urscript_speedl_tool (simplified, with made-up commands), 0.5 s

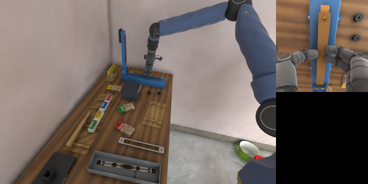R 125 595 990, -1 100 0, -22 0 -97, 20, tips 0 -22 158, 15 20 160, -15 20 160. Base. Camera 679, 4 62 78, 100 -7 0

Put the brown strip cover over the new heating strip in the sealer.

speedl(in_tool([0.000, 0.000, 0.023, 0.00, 0.00, 0.00]), a=5)
rq_move(249)
set_thumb([0.000, 0.000, 0.000])
set_index([0.000, 0.000, 0.000])
set_middle([0.000, 0.000, 0.000])
set_base([0.000, 0.000, 0.000])
